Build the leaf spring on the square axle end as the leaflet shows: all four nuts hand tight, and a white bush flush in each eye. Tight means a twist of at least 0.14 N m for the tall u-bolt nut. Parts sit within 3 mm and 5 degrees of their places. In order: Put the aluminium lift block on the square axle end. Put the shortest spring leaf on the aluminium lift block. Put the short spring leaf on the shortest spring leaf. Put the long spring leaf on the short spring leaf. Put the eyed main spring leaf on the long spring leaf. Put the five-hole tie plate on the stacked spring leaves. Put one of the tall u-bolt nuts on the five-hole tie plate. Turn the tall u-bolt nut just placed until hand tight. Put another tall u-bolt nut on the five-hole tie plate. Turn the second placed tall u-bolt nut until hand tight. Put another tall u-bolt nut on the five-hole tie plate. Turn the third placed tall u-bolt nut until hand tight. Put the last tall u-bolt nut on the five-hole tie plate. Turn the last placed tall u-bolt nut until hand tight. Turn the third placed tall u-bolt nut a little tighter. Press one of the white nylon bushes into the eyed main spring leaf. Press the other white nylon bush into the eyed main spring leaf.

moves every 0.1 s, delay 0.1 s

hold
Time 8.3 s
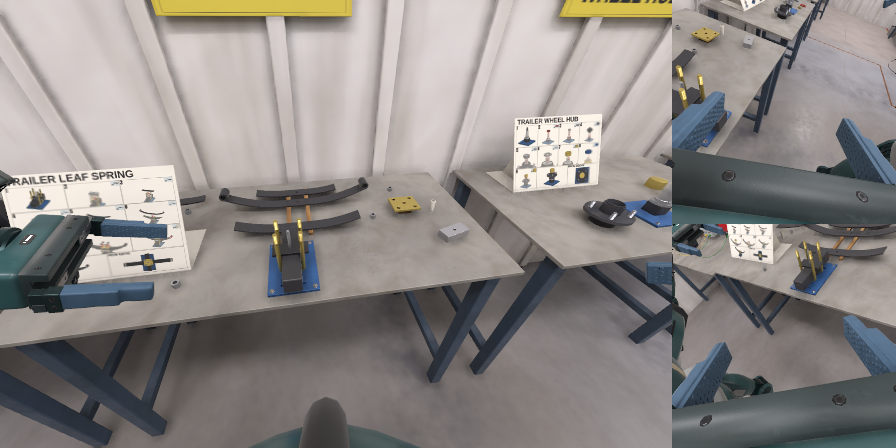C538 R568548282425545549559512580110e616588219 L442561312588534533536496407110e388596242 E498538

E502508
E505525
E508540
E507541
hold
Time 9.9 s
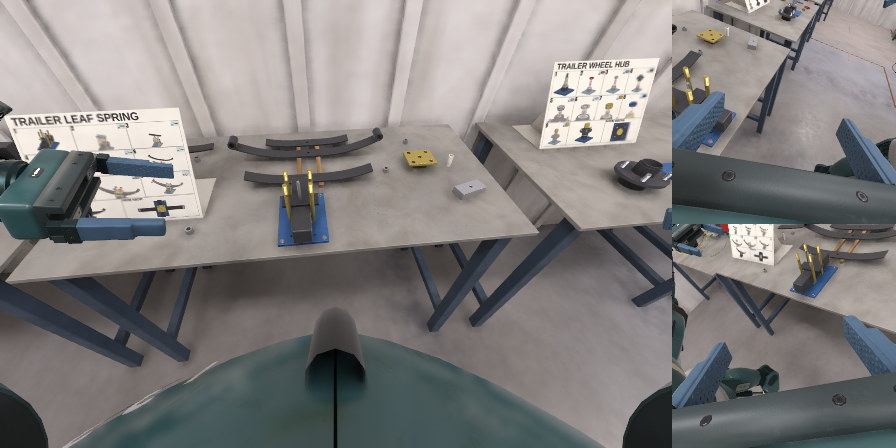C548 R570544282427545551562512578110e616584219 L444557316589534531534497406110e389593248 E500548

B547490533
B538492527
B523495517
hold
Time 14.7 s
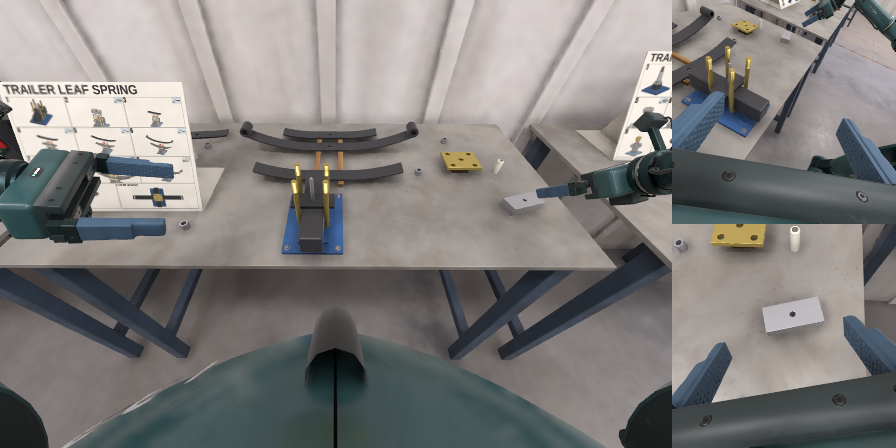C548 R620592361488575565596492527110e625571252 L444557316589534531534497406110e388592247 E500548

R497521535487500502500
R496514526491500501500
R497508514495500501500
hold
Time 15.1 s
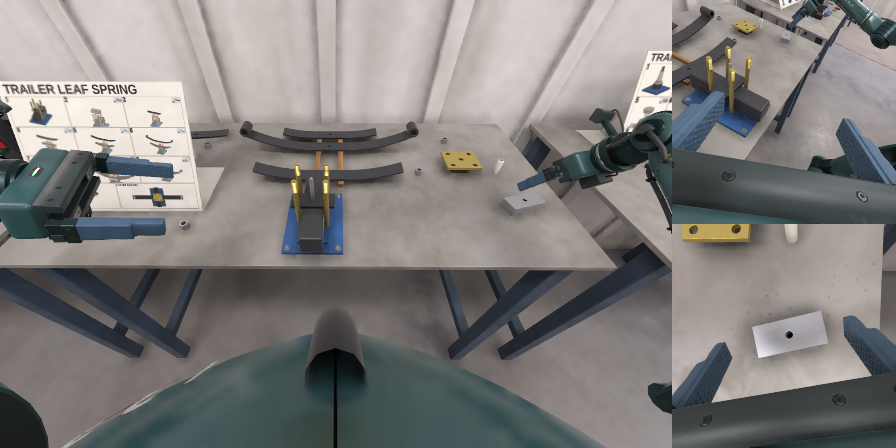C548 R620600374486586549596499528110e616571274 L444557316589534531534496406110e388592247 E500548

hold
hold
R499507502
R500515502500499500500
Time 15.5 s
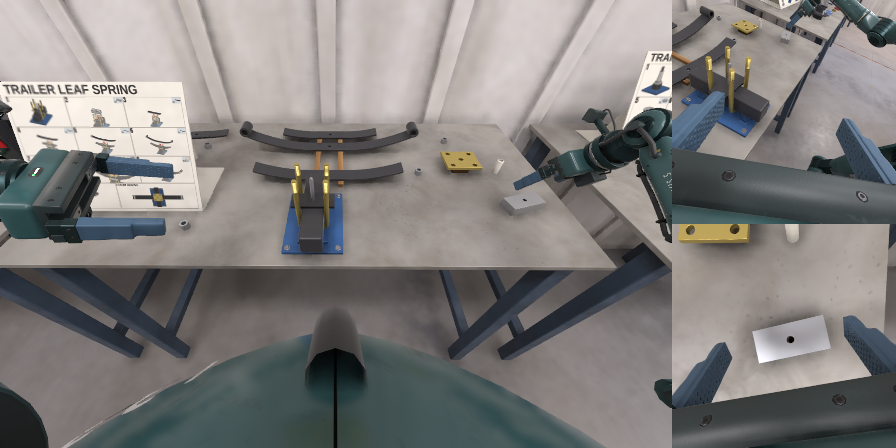C548 R620601376486586548596500528110e615570277 L444557316589534531534496406110e388592247 E500548

R500524502
R499529502500499500500
R499529501500499499500
R500523501
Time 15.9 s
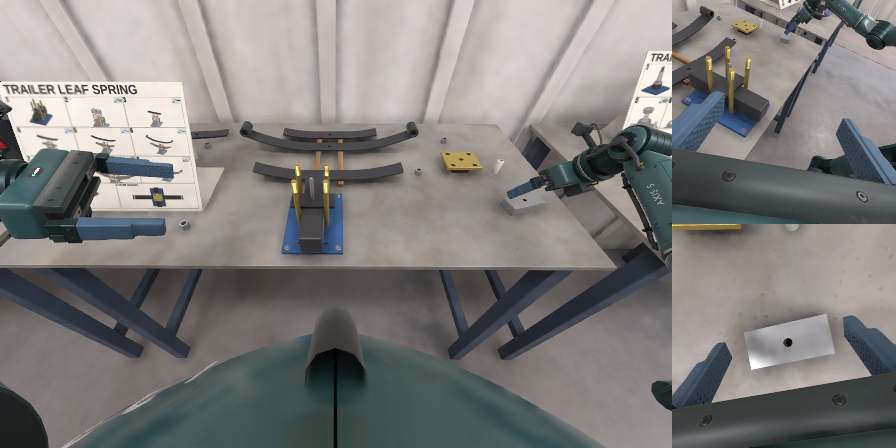C548 R619610377485587548596500529110e613573277 L444557316589534531534496406110e388592247 E500548

R500516500
R500509500
R500504500
hold
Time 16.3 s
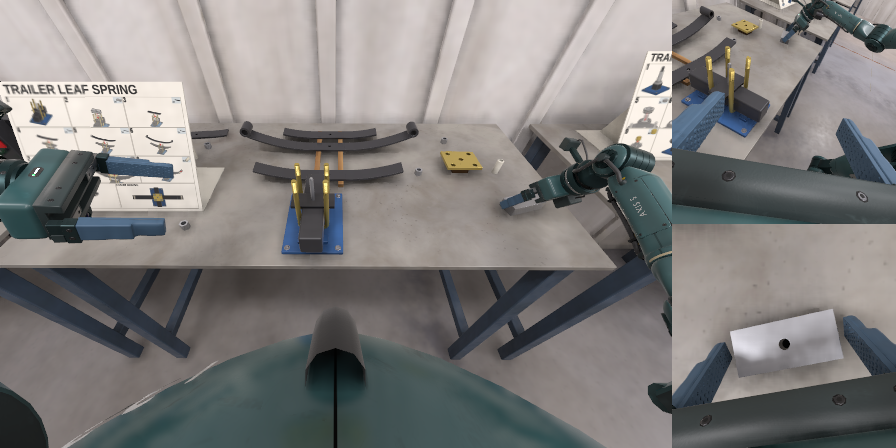C548 R619617377486587548596500529110e612575277 L444557316589534531534496406110e388592247 E500548

hold
hold
R500499500500500500460
R500499500500500500460
R500500500500500500460
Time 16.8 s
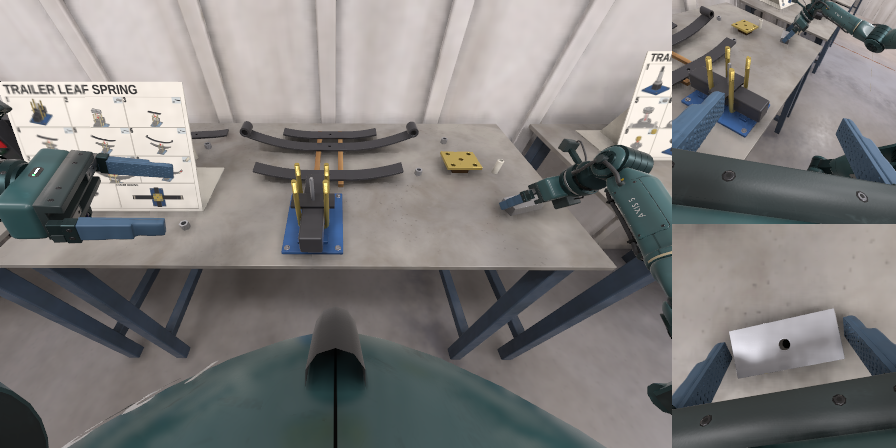C548 R619618377486587548596500530107e612575277 L444557316589534531534496406110e388592247 E500548

R500500500500500500460
R500500500500500500490
R500500500500500500490
R500498500500500500490
R500494500
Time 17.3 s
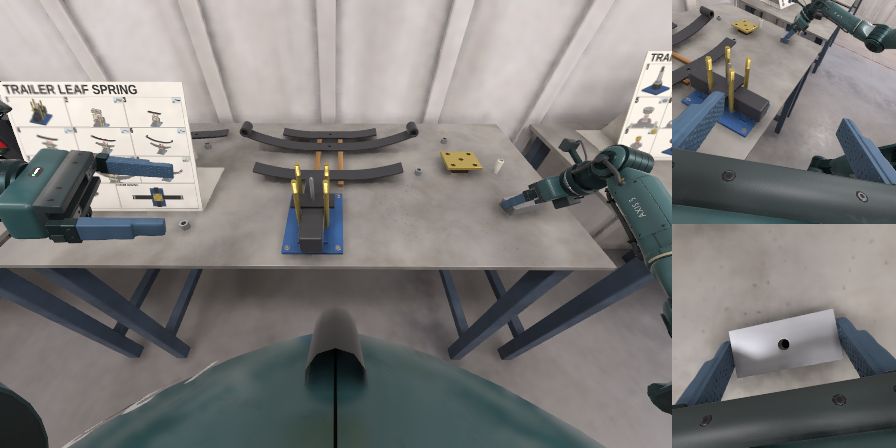C548 R619618377486587548596500529096e612575277 L444557316589534531534496406110e388592247 E500548

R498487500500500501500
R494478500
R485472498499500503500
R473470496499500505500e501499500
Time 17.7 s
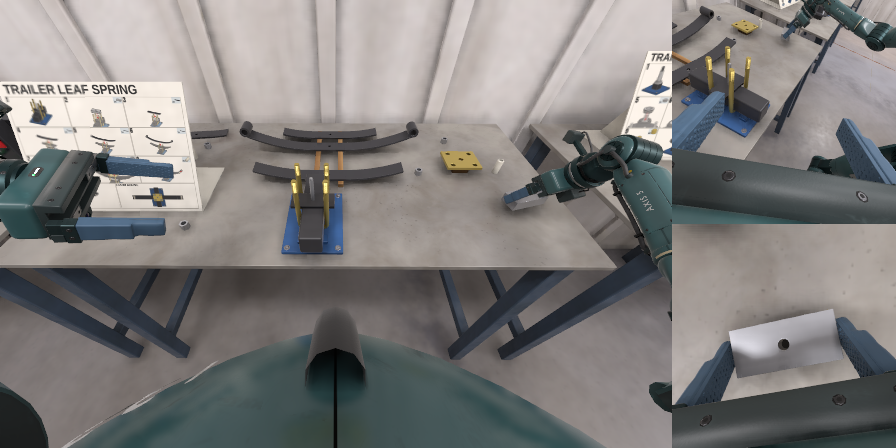C548 R618611377485587548596501529096e612574276 L444557316589534531534496406110e388592247 E500548

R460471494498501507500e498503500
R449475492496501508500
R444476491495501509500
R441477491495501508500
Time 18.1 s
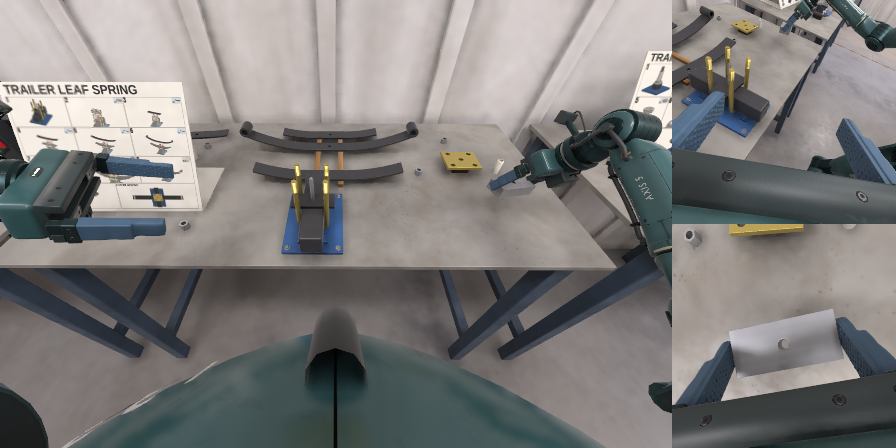C548 R599600373476587544595512528096e612574277 L444557316589534531534496406110e388592247 E500548

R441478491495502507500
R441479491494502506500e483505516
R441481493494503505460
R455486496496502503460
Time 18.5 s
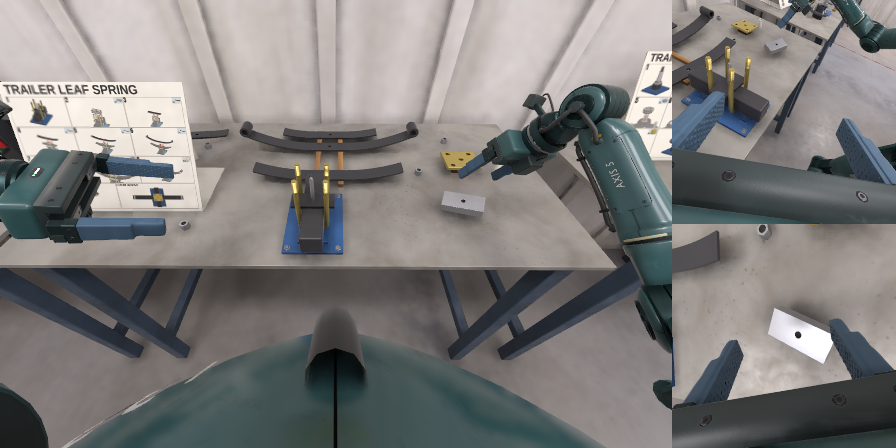C548 R574590369470587538595523523086e607576281 L444557316589534531534496406110e388592247 E500548

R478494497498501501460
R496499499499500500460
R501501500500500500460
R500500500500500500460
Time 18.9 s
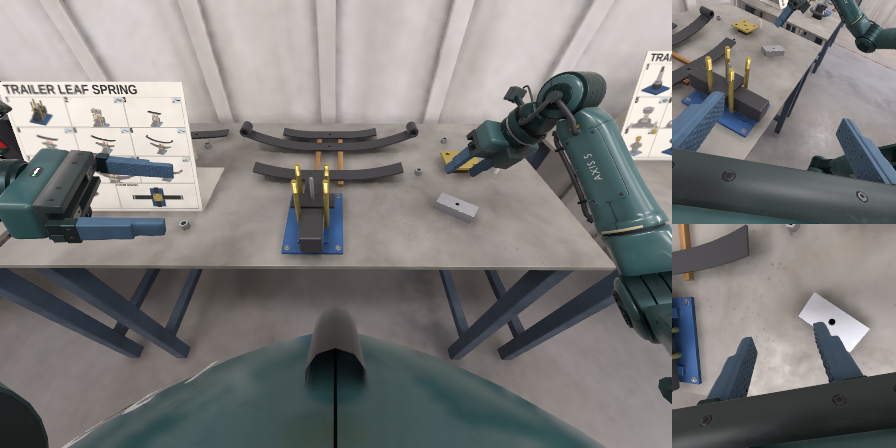C548 R566587368469588536595525521052e603576286 L444557316589534531534497406110e388592247 E500548

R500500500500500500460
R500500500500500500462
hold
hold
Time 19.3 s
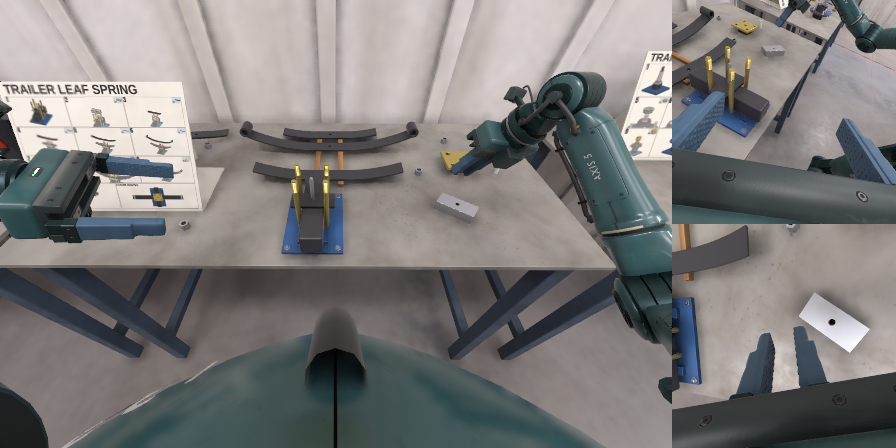C548 R566587368469588536595525521016e603576285 L444557316589534531534496406110e388592247 E500548

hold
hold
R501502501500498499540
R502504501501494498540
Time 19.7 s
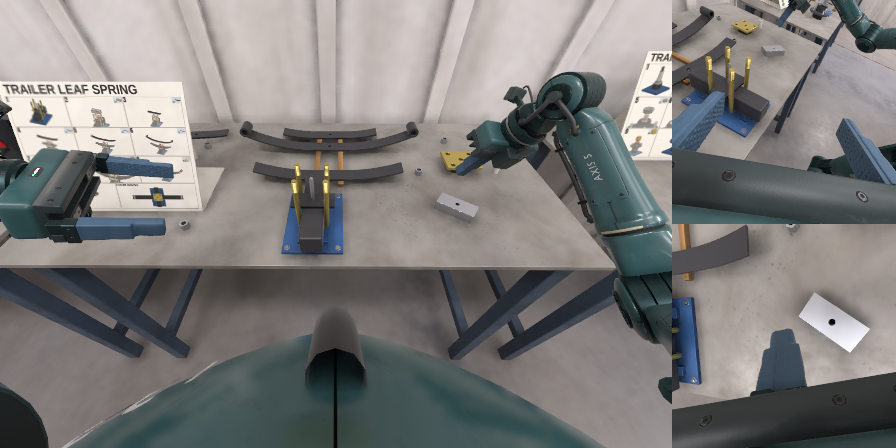C548 R566587368469588536595524521000e603576285 L444557316589534531534496406110e388592247 E500548

R503507502502489497540
R504510503502484495540
R506514505502479493540
R508517506503476492540
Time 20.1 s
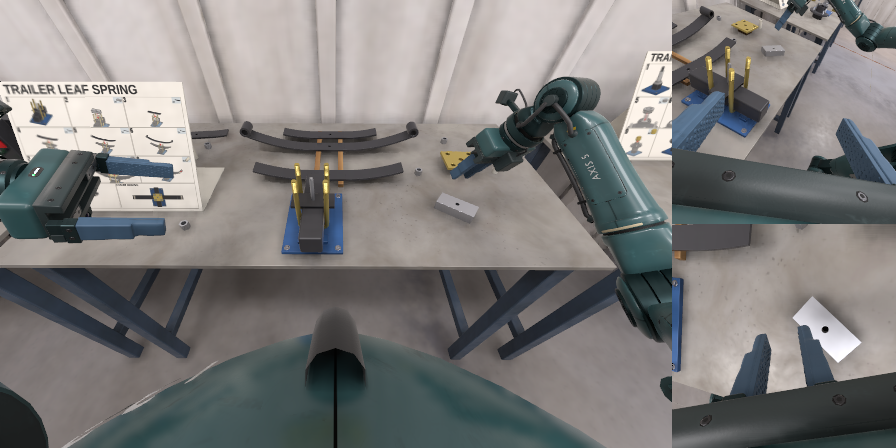C548 R567591369468589532590518540033e604575286 L444557316589534531534496406110e388592247 E500548

R508518506504474492538
R508517505504474492500
R507515504503477493500
R506512504502481494500
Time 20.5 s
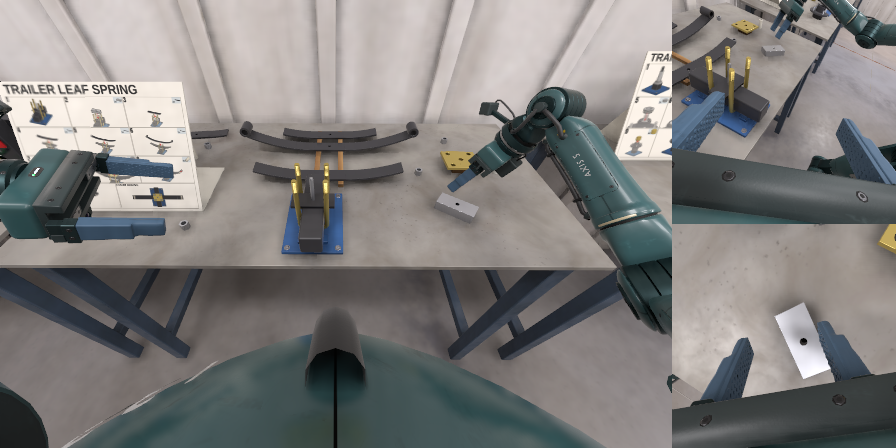C548 R571599372468591525570505571069e603573288 L444557316589534531534496406110e388592247 E500548

R504509503502487496500
R502505502501492497500
R501502501
hold
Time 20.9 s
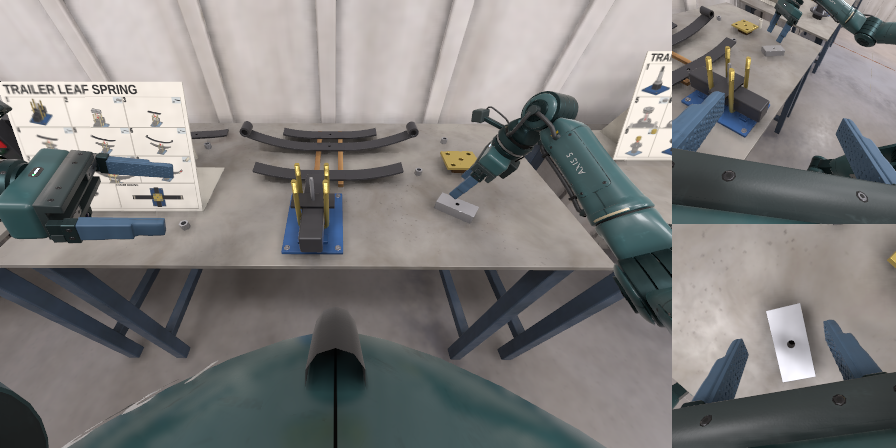C548 R572602373469593521557500582075e603571289 L444557316589534531534496406110e388592247 E500548

hold
R500506499
R501513499501500500500
R502522500
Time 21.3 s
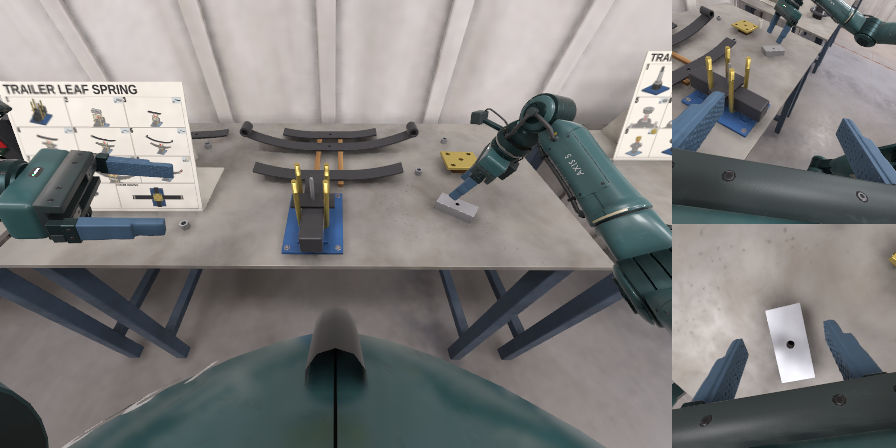C548 R572604373469593521557500582075e603571289 L444557316589534531534496406110e388592247 E500548

R501526500
R500525500e496511496
R500520500e495510497
R500514500
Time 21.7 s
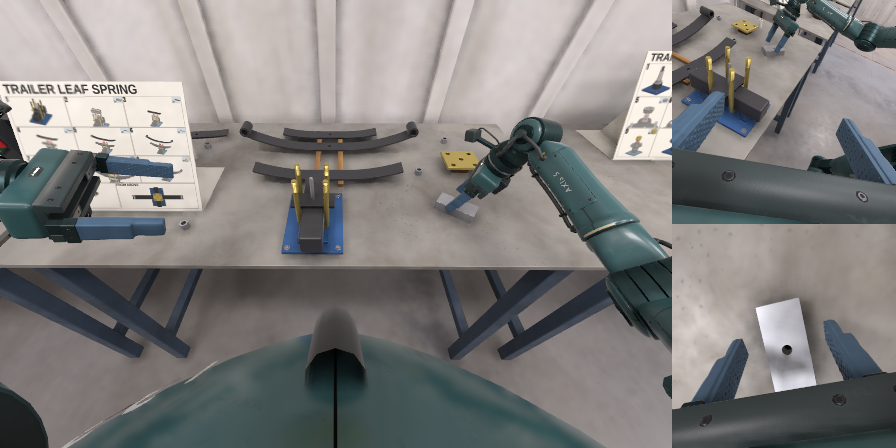C548 R572614373469593522557500582075e602575287 L444557316589534531534496406110e388592247 E500548

R501508500
R501504500
R500501500
hold
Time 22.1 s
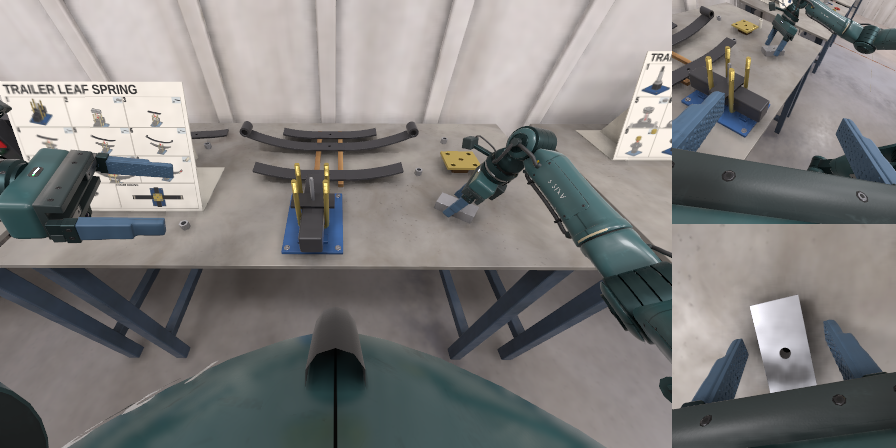C548 R572617373469593522557499582075e601577287 L444557316589534531534496406110e388592247 E500548

hold
R500500500500500500460
R500500500500500500460
R500500500500500500460
R500500500500500500460
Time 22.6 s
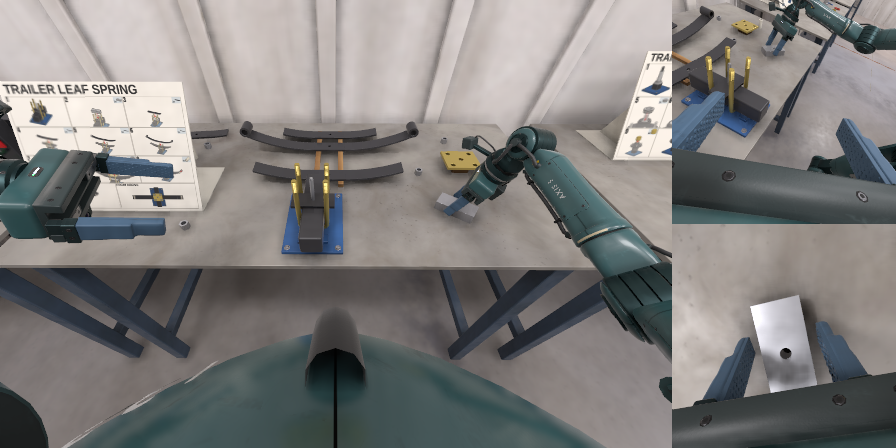C548 R572617373469593522557499582057e601577287 L444557316589534531534496406110e388592247 E500548

R500500500500500500460
R500500500500500500460
R500499500500500500490
R500496500500500500490
R500491500500500500490
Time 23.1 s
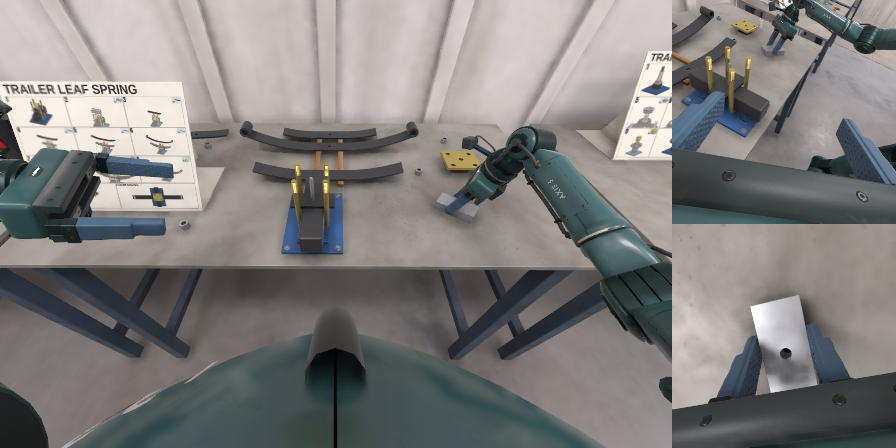C548 R572617373469593522557500582044e601577287 L444557316589534531534496406110e388592247 E500548

R497482500500499500500
R491475500500498500500
R481470499500496500500
R470467498500494501500
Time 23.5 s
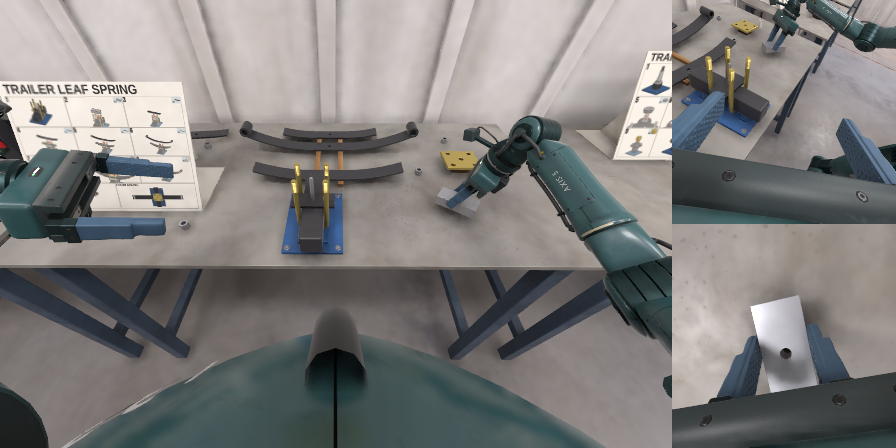C548 R571611373469593521556500583044e601575288 L444557316589534531534496406110e388592247 E500548

R459467497499491501500
R451469496499489501500
R447469495500489501500
R447469494500489501500e474493519
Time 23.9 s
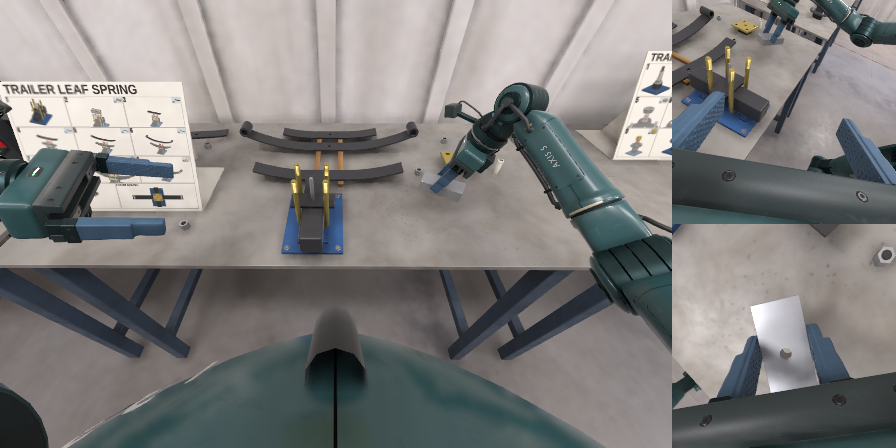C548 R555597371466593517545501589044e596571294 L444557316589534531534496406110e388592247 E500548

R447468494499489502500
R447470494499489502500
R447472493500490501500
R445473493501490501500e473481517
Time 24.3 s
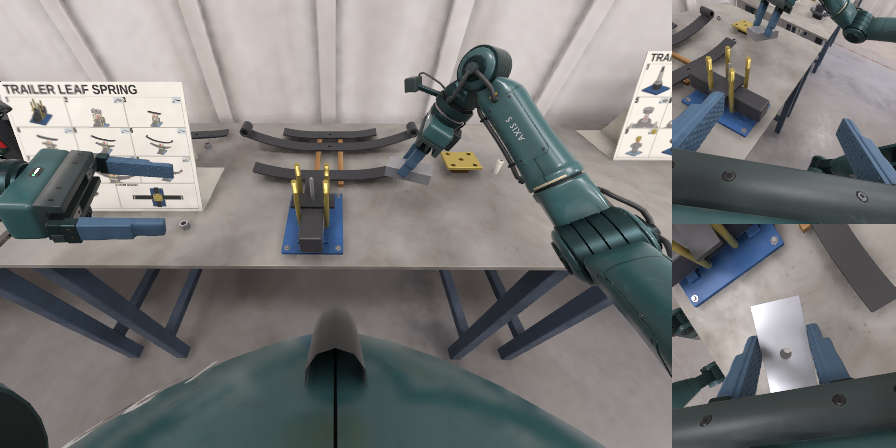C548 R532584369462592510530502595044e585567303 L444557316589534531534496406110e388592247 E500548

R444475492501490501500e471480516
R444480492500490500500e466481514
R442486491500490500500
R443491490501490499500
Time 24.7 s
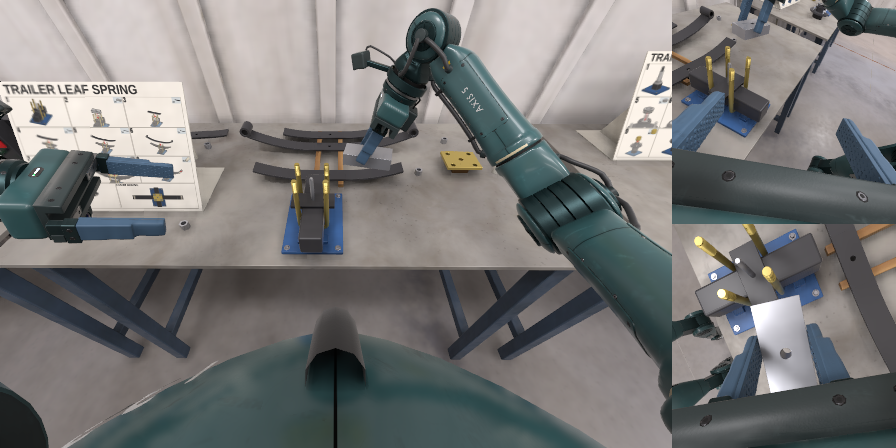C548 R508574365461592505515501599044e571559310 L444557316589534531534496406110e388592247 E500548

R450497491501491499500
R458500493501493499500
R470501495500496500500
R482501496500498500500
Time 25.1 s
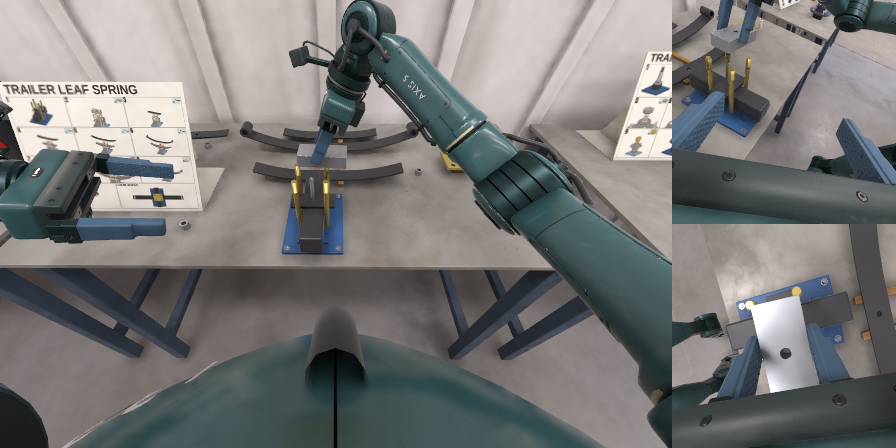C548 R486572361463593501502500600044e556553312 L444557316589534531534496406110e388592247 E500548

R493500498
hold
R500499500
hold
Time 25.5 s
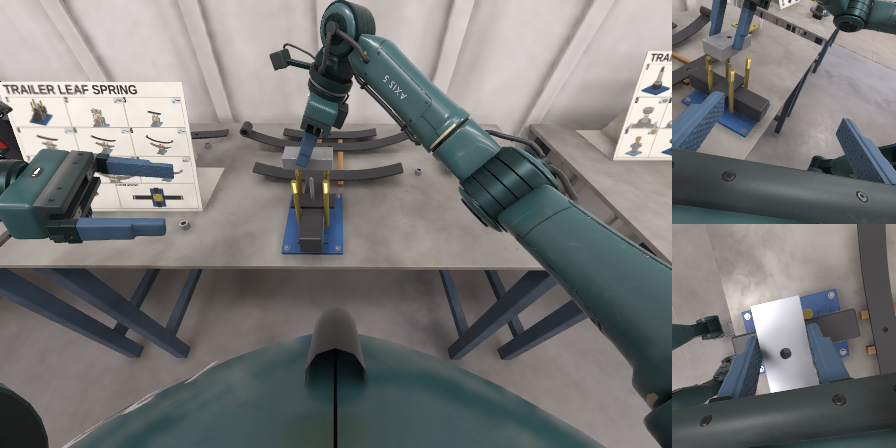C548 R481573360463593500500500600044e552553312 L444557316589534531534496406110e388592247 E500548

hold
R501502500500499500500
R502505500
R503507500501499499500
R502508500501499499500
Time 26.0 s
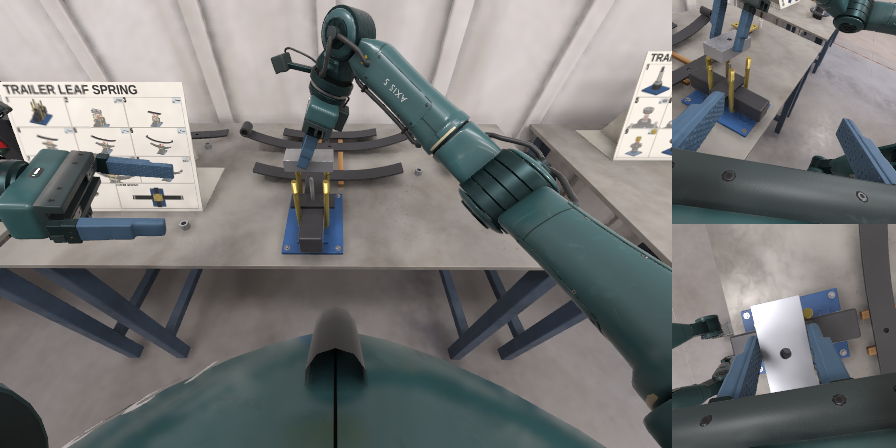C548 R482574360463593500499500600044e553553312 L444557316589534531534496406110e388592247 E500548

R501506500
R500504500
hold
hold
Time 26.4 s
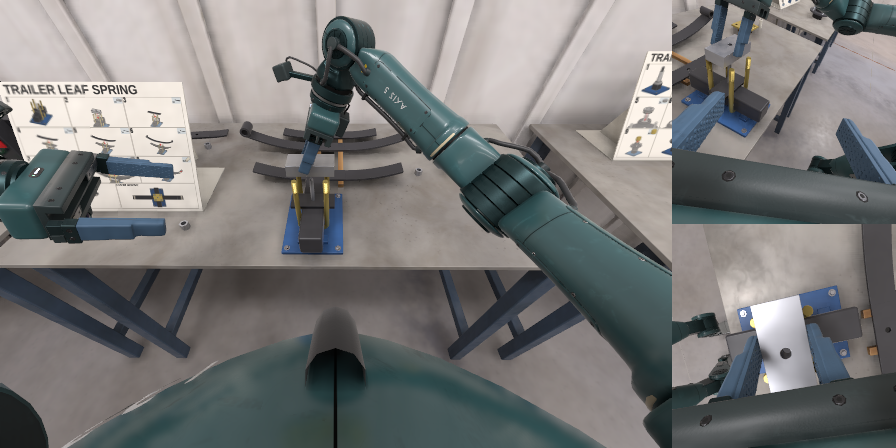C548 R482577360463593500498499600044e553555312 L444557316589534531534496406110e388592247 E500548

hold
R500501500500499500500
R500505500
R500509499
R501511499
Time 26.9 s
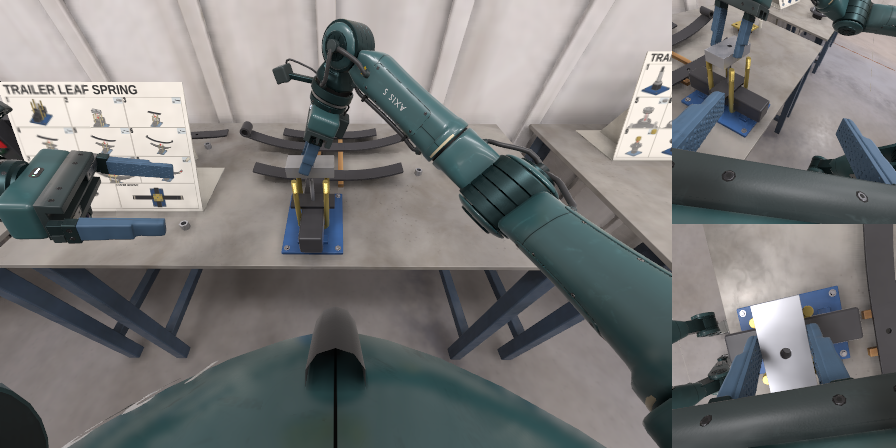C548 R482578360463593500498500600044e553555312 L444557316589534531534496406110e388592247 E500548

R501512500
R501513500e500510497
R500514500
R501515500
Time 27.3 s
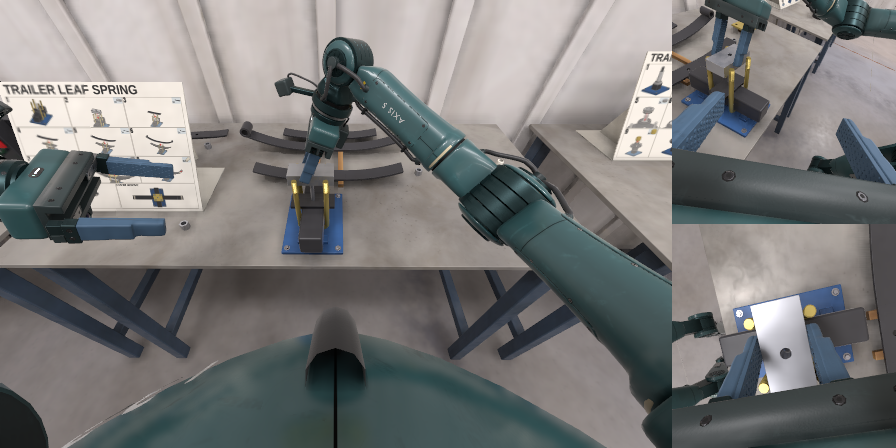C548 R482583360463593500497499600044e554559311 L444557316589534531534496406110e388592247 E500548

R501513501
R501513500
R502513500
R502513500
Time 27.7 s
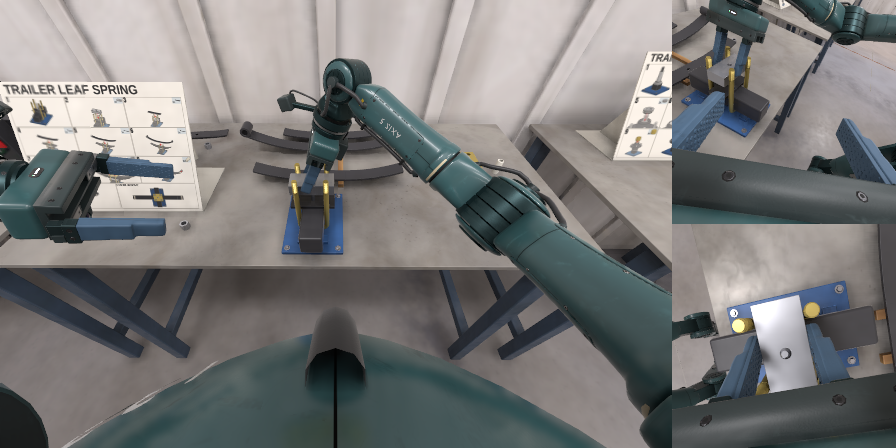C548 R482590360463593500497500600044e554562310 L444557316589534531534496406110e388592247 E500548

R502513500
R502512500
R502510500
R502507500
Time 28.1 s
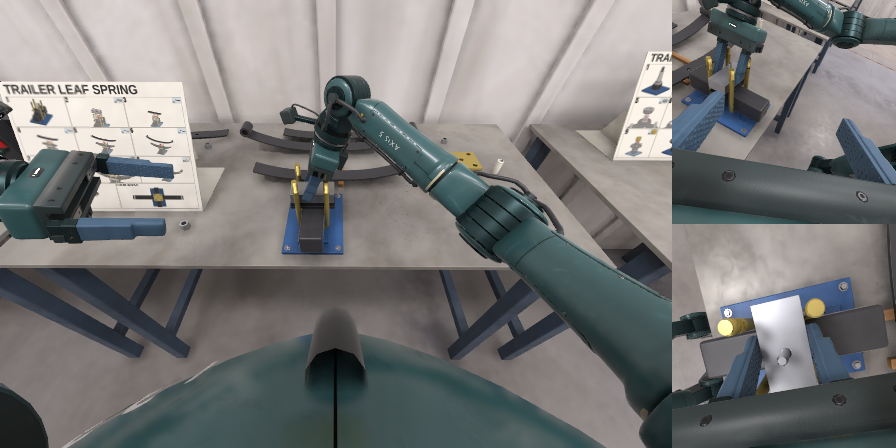C548 R482595360463593500497499600044e555565309 L444557316589534531534496406110e388592247 E500548

hold
R502501501
hold
hold
R500499500500500500500
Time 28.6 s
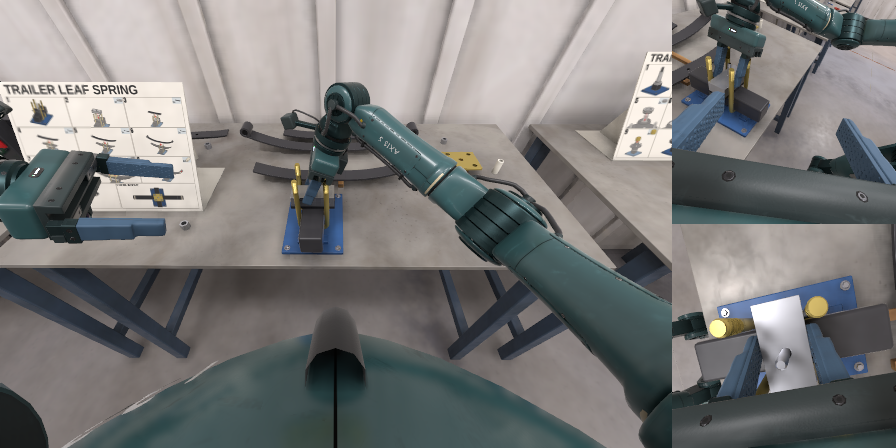C548 R482597360463593500497499600044e555566309 L444557316589534531534496406110e388592247 E500548

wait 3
R500500500500500500512
R501501500
R502501500
R501501500500500499500
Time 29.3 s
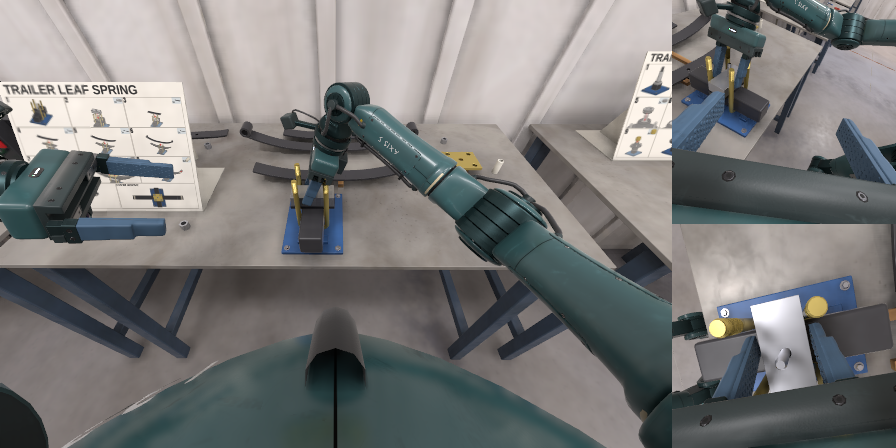C548 R482597360463593500497499600053e555566309 L444557316589534531534496406110e388592247 E500548

hold
R500500500
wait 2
R500496500
R500490500
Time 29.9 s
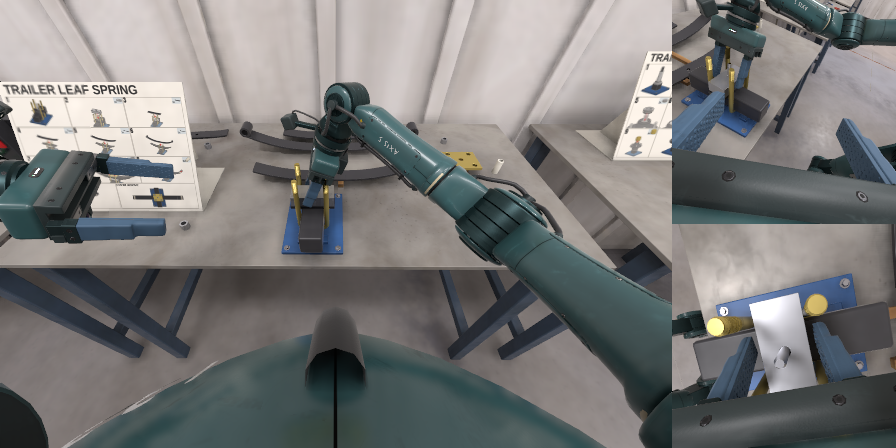C548 R482597360463593500497499600056e555566309 L444557316589534531534496406110e388592247 E500548

R500481500
R500473500
R499464500
R499459500
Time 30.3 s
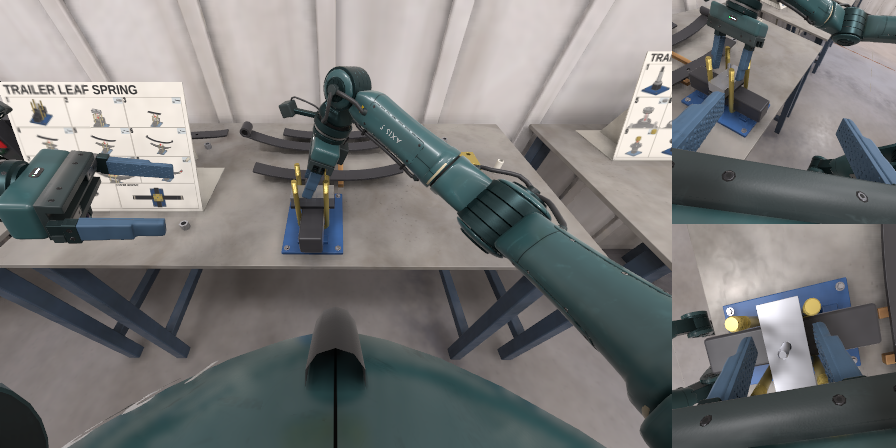C548 R482590360463593500497499600056e555562310 L444557316589534531534496406110e388592247 E500548

R500461500
R500468500500500501512
R500479500
R500487500
